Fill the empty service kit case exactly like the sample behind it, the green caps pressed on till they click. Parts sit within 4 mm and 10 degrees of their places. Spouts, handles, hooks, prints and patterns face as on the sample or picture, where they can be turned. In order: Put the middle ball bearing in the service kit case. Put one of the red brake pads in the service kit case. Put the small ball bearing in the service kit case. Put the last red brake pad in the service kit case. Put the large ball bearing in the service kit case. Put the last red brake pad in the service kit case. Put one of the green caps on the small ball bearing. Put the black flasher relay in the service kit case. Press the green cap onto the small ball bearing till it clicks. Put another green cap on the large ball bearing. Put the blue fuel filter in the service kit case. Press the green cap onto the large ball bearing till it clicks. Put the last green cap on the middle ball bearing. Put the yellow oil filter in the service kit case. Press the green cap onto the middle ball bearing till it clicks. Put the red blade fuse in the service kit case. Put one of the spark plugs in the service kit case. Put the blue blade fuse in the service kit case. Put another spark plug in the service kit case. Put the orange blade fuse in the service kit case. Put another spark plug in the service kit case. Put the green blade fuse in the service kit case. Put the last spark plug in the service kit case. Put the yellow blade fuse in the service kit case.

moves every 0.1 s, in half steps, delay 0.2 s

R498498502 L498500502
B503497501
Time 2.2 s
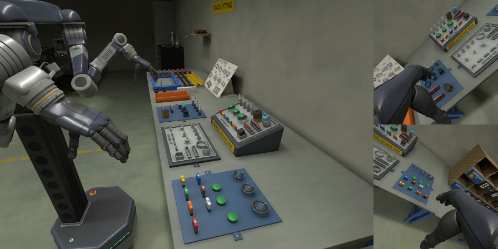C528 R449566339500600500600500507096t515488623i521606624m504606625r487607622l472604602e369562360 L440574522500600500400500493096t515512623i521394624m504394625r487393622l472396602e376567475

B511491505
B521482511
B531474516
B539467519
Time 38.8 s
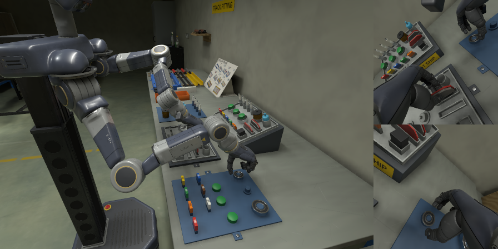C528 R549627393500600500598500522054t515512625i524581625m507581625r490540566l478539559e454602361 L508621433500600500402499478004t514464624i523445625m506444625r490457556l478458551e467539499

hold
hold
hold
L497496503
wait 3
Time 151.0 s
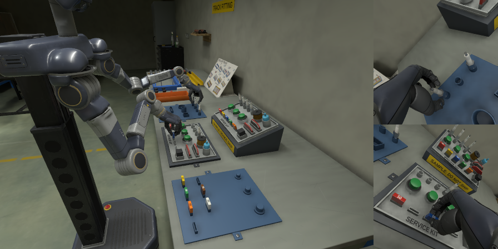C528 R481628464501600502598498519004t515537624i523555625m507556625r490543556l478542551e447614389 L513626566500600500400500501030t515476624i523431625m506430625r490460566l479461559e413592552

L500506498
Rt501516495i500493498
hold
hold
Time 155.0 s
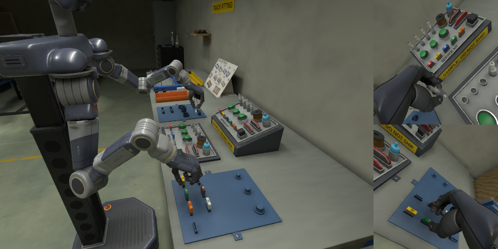C528 R498620369499600500598501522020t515529624i523564625m507564625r490540566l479539559e416618370 L512606499500600501400500501009t514468624i524441625m506446625r490457556l478458551e431589544

R506508454 L495540419t502488496
R503510466e505498495 L496548444
R500512482e506504510 L498542473
R499512494e505504515 L498530491
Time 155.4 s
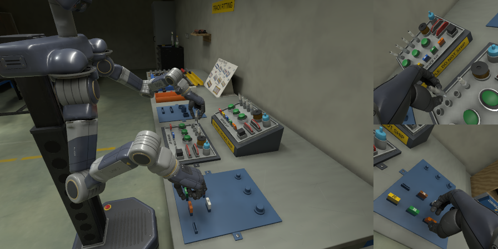C528 R501622356499600500598501521020t515529624i523564625m507564625r490540566l479539559e416616364 L511613477500600501400500501009t515468624i524441625m507446625r490457556l478458551e439592534

Re504502509 L498516502
hold
L498498502
hold
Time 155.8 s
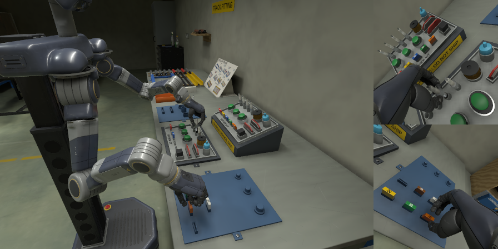C528 R501624354499600500598501522020t515529624i523564625m507564625r490540566l479539559e417617366 L511620474500600501400500501009t515468624i524441625m507446625r490457556l478458551e437595532

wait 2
R497498503 L497498503
R497498505 L497498505
Lm499503499
hold
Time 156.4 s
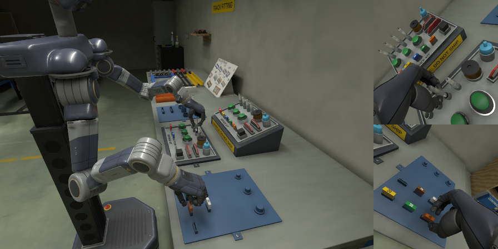C528 R501624354500600500598501521020t515529624i523564625m507564625r490540566l479539559e417617366 L511620474500600501400500501009t515468624i524441625m507446625r490457556l478458551e437595532

L498500502
hold
R498502502 L500502502498498500500
R500506502 L500506502496494499500
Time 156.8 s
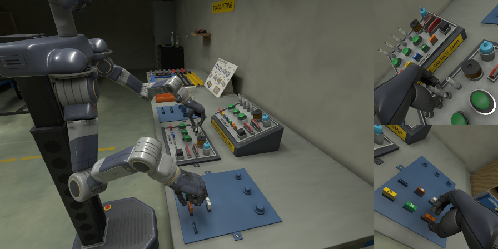C528 R501624354499600500598501521020t515529624i523564625m507564625r490540566l479539559e417617367 L511620474500600500400500501009t515468624i524441625m506446625r490457556l478458551e437595532

R500510502502500500500 L500512502496494499500
R500512502 L500520502
R498512502 L498524502
R498512502 L498522502
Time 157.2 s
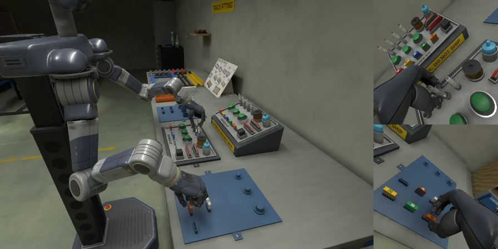C528 R501627354499600501598501521020t515529624i523564625m507564625r490540566l479539559e417617368 L512623474500600498400500498009t515468624i524441625m506446625r490457556l478458551e435597531

R498510502 L498518500
R498506500 L498512502
R498504500 L498506502
hold
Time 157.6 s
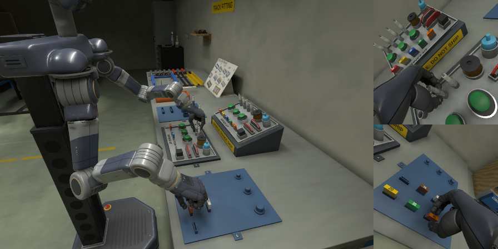C528 R501629355499600501598501521020t515529624i523564625m507564625r490540566l479539559e416618369 L512627474500600498400500498009t515468624i524441625m506446625r490457556l478458551e434598531

hold
hold
R498500502t500504500i500495500m500496500 L498502500t501494498i499505498m500501499
L498504500t500499500i500501500m500501500
R498500500t500504500i500495500m500496500 Lt500501500i500498500m500498500
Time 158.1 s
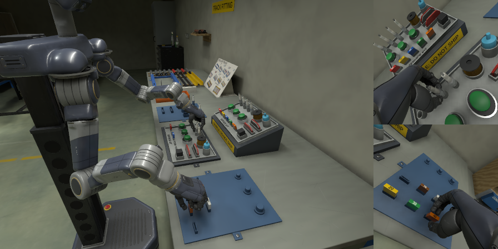C528 R501629354499600501598501521020t515529624i523564625m507564625r490540566l479539559e416618370 L512628474500600498400500498009t515468624i524441625m506446625r490457556l478458551e433599531

Rt500504500i500495500m500496500 Lt500502500i500497500m500497500
Rt500504500i500495500m500496500 Lt500503500i500496500m500496500
Rt500504500i500495500m500496500 L498496502t500507500i500493500m500490500r500501502l500501501
R498498502t500499500i500499500m500496500 L498480502i500493500m500488500r500502504l500502504
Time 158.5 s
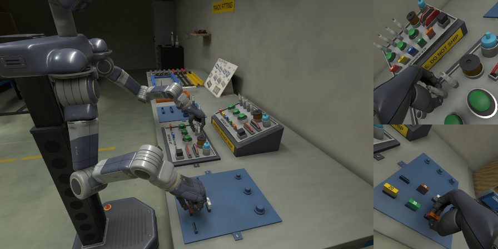C528 R501630354499600501598501521010t515534624i524559625m507559625r490540566l479539559e416618370 L512628474500600498400500498013t514470624i524439625m506444625r490457556l478458551e433599531

Rt500503499i500497499m500499500 L498460502t501503500r500503505l500501503e515482507
Rt501510497i499495498m499497498r500500498l500501499 L498436502r500501506l501501505e526470510
R498498502t502518494i498492497m499495497r500500497l501500497 L499422506i500499500e528466510
R498484502t502518494i498492497m499494497l501500497 L497430534r500499503l500500503e512474521
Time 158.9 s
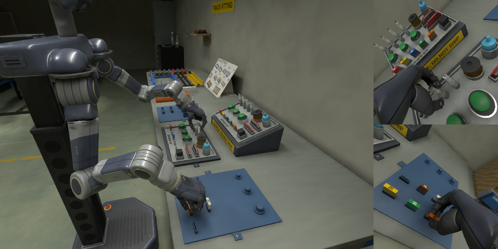C528 R501630354499600500598501521007t515534624i524556626m507556625r490540566l479539559e416618370 L512623474500600498400500498029t515476624i524432625m506432625r490459560l478460554e436595532

R498468502i498491497m500493497r500500497l501501497 L496448567r500500502l500500502e486484536
R496456507r500500497l501501497 L494468591r500500502e468492544
R494452519i498490496 L495484599e458498544
R487456548r500500497l500500498 L496492602r500501501l501500501e454502541
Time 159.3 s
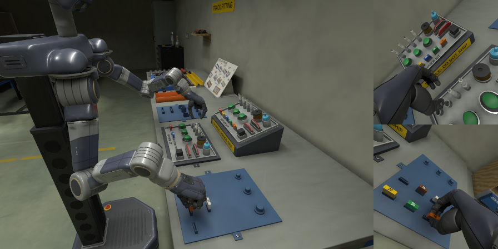C528 R501625355499600500598501521004t515537624i524556626m506556625r490540562l479540555e417617367 L511609484500600498400500498030t515476624i524431625m506431625r490459564l478460558e435591539

R483460576 L498494602e453502535
R481470594m499492496r500501497l500501498 L496496603e456500531
R480480602 L496498602e459498530
R479488604 L496498602502502500500e461496526
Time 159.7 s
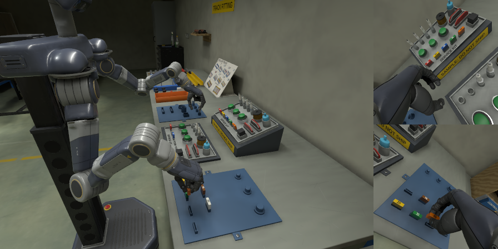C528 R499617364499600500598501521004t515537624i524555625m507556625r490540559l479540553e419617367 L511608503500600498400500498030t515476624i524431625m506431625r490460566l479461559e427592545

R479492604r500501498l500501499 L496498602e466494523
R479496604 L496498600e469492520
R479498604 L496500600e473490519
R480500602 L496500600e478488518
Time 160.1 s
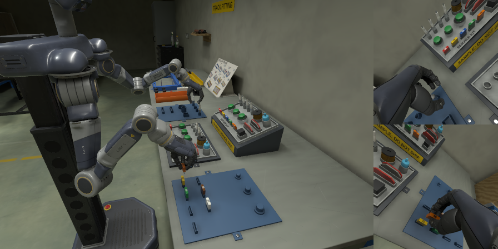C528 R494614390499600500598501521004t515537624i524555625m507556625r490542557l479541551e419619376 L510608529500600499400500499030t515476624i524431625m506431625r490460566l479460559e417590552

R480504602 L496500600e484488517
R480506602 L496500600e488484516
R480508602 L495504597502502500500e493482515
R480512602 L495504597e497480514
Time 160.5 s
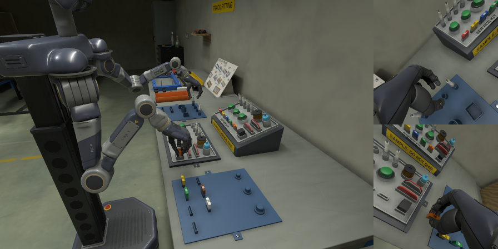C528 R491614410499600500598501521004t515537624i524555625m507556625r490542556l478542551e421620378 L510608548500600499400500499030t515476624i524431625m506431625r490460566l479460559e413588555

R480518598 L496506593e501480513
R484526582 L498508582e504482509
R487530561 L498510563e507486506
R491530533 L498512538
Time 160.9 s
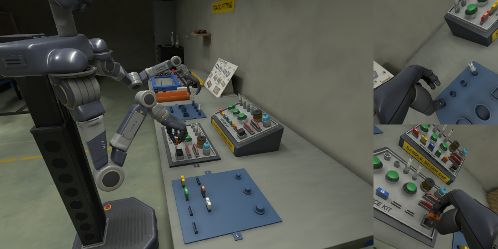C528 R487617432499600500598501521004t515537624i524555625m507556625r490542556l478542551e430619378 L509609570500600499400500500030t515476624i524431625m506431625r490460566l479460559e412584558

R495526511 L497514516
R498514502 L497508503
hold
hold
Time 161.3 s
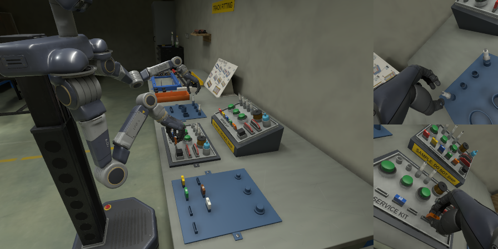C528 R485624441499600500598501521004t515537624i524555625m507556625r490542556l478542551e428620381 L509613580500600499400500500030t515476624i524431625m506431625r490460566l479460559e413583558

hold
hold
R499500496 L499498496
R499500494 L499498494
R499500494 L499498494
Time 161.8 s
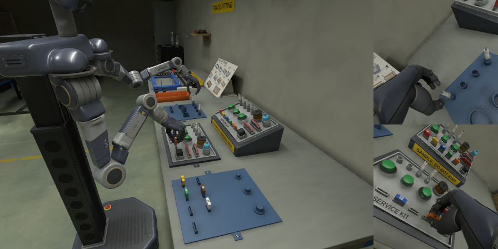C528 R485624441499600500598501521004t515537624i524555625m507556625r490542556l478542551e428620381 L509613580500600499400500500030t515476624i524431625m506431625r490460566l479460559e413583558

hold
hold
R500504498501504496500 L498508498500502500500
R502508500501508494500 L500522498
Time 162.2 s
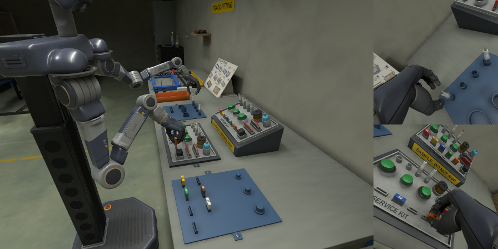C528 R485624441499600500598501521004t515537624i524555625m507556625r490542556l478542551e427620381 L509613580500600499400500500030t515476624i524431625m506431625r490460566l479460559e413583558

R500508500501506496500 L500530498
R498510498 L500532498502500500500
R498512498 L501532496
R498510498 L499532496
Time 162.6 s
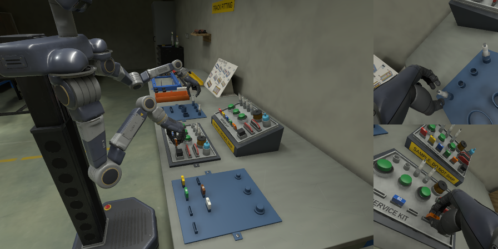C528 R486626441502600501598498518004t515537624i524555625m507556625r490542556l478542551e422621383 L510619580500600500400500501030t515476624i524431625m506431625r490460566l479460559e413585557

R498508498 L497530497
R498508498 L498524500
R498508498 L498518498
L498512498
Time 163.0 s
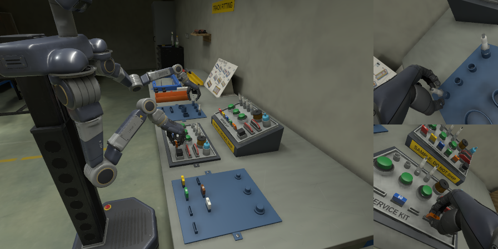C528 R486628441502600501598498518004t515537624i524555625m507556625r490542556l478542551e419621385 L510625580500600500400500501030t515476624i524431625m506431625r490460566l479460559e413587555

R498502498 L498506498
hold
hold
hold
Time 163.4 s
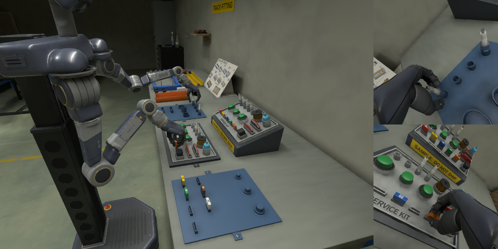C528 R486629441502600501598498518004t515537624i524555625m507556625r490542556l478542551e416621387 L510628580500600500400500501030t515476624i524431625m506431625r490460566l479460559e413589554

Rt501508497i499496498m499496498 L498498498t500495500i500505500m501505500
R499502496t501500500i500499500m500499500 L498500498
Rt500499500i500501500m500502500 Lt500495500i500505500m500505500
Rt500498500i500503500m500503500 Lt500496500i500505500m500505500
Rt500497500i500504500m500504500 Lt500496500i500505500m500505500
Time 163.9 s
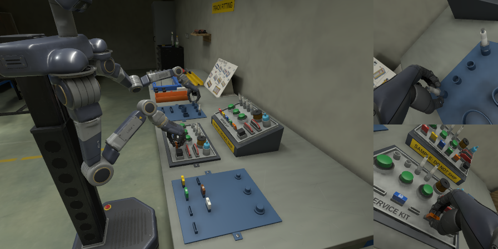C528 R486629441502600501598498518007t515535624i524556626m507557625r490542556l478542551e414622388 L510628580500600500400500501020t515471624i524436625m507436625r490460566l479460559e413589554

Rt500493500i500508500m500506500r500499502l500499501 Lt500496500i500505500m500505500
R497490497t500495500r500497503l501497503 Lt500501500i500501500m500505500
R497478497r500499506l500498505 Lt500501500m500505500
R500468490r500500504 Lt500496499i499503499m500501499
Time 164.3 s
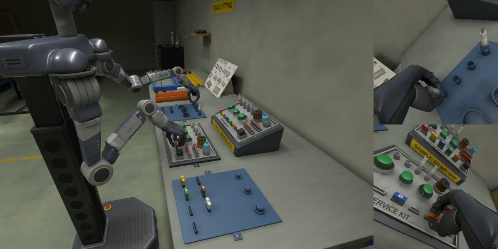C528 R486629441502600501598498518017t515530624i524562626m507562625r490541557l478541551e414622388 L510628580500600500400500501014t515469625i524439626m506441625r490460566l479460559e413589554

R502462480m500501500r500499503l500500502 Lt501488497i499506498m500502498r500500498l500500499
R505466460r500499503l500501503 Lt501487497r500500497l500500497
R507476442r500500502 Lt501488496i499506498m499504498r500500497
R507486430r500500502l500500502e453506508 Lt501488496i498507498m499505498r500500497l501500497
